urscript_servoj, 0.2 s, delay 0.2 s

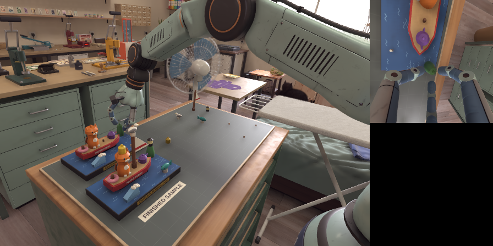R joints 7 58 56 18 50 -1, 719 -34 77, 25 19 -95, 94 -30 18, 32, tips 0 -24 146, 20 12 146, -20 12 146. Torso joints 313. Base. Camera 136 399 433, 52 -73 -44, -80 -60 6
servoj([0.1242, 1.0151, 0.9729, 0.3103, 0.8647, -0.0128])
rq_move(198)
set_thumb([0.000, -0.024, 0.146])
set_index([0.020, 0.012, 0.146])
set_middle([-0.020, 0.012, 0.146])
set_torso([0.313])
set_base([0.000, 0.000, 0.0000])

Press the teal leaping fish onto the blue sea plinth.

servoj([0.1655, 0.7644, 1.3184, 0.0859, 0.5979, -0.3397])
rq_move(184)
set_thumb([0.000, -0.028, 0.146])
set_index([0.024, 0.014, 0.147])
set_middle([-0.023, 0.013, 0.146])
